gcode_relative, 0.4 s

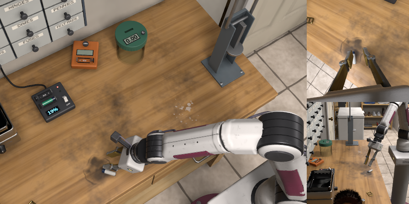R 430 409 70, 39 35 -85, 67 -74 1, 32. Camera 73 590 1319, 33 -30 -89, -56 -83 8

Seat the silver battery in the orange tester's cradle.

G91 G1 X-27.5 Y-1.1 Z-13.1 A0.2 B0.1 C-2.0 S32.0
